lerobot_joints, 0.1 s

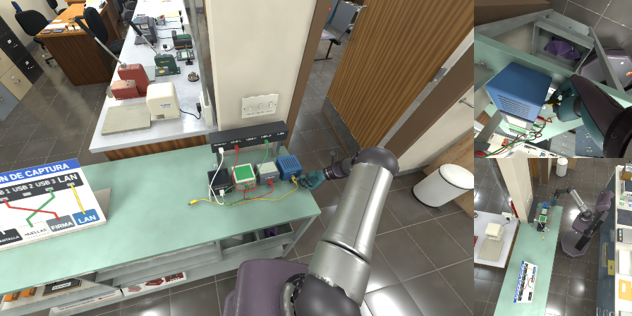R joints 24 79 0 60 -138 -75 -141, 585 -38 892, -7 99 -8, -2 -9 -100, 0, tips 4 47 119, 15 63 126, 7 45 63, -11 43 55, -22 42 51. Torso joints 804. Base. Camera 18 162 1685, 63 10 -77, 16 -99 0
{"j1.pos": 23.8, "j2.pos": 78.9, "j3.pos": 0.0, "j4.pos": 59.6, "j5.pos": -137.6, "j6.pos": -74.9, "j7.pos": -141.4, "grip.pos": 0, "thumb_x.pos": 3.6, "thumb_y.pos": 46.7, "thumb_z.pos": 119.2, "index_x.pos": 15.0, "index_y.pos": 63.4, "index_z.pos": 126.5, "middle_x.pos": 6.6, "middle_y.pos": 45.1, "middle_z.pos": 62.9, "ring_x.pos": -10.6, "ring_y.pos": 43.4, "ring_z.pos": 55.4, "little_x.pos": -22.0, "little_y.pos": 42.0, "little_z.pos": 50.5, "t1.pos": 803.9, "forward.pos": 0.0, "left.pos": 0.0, "turn_left.pos": 0.0}

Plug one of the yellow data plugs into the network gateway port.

{"j1.pos": 23.6, "j2.pos": 78.6, "j3.pos": 0.6, "j4.pos": 59.7, "j5.pos": -136.9, "j6.pos": -74.8, "j7.pos": -141.5, "grip.pos": 0, "thumb_x.pos": 18.6, "thumb_y.pos": 71.2, "thumb_z.pos": 106.6, "index_x.pos": 23.8, "index_y.pos": 22.6, "index_z.pos": 105.4, "middle_x.pos": 6.3, "middle_y.pos": 45.4, "middle_z.pos": 62.3, "ring_x.pos": -10.8, "ring_y.pos": 43.5, "ring_z.pos": 55.2, "little_x.pos": -22.2, "little_y.pos": 42.0, "little_z.pos": 51.0, "t1.pos": 804.3, "forward.pos": 0.1, "left.pos": 0.2, "turn_left.pos": 0.0}
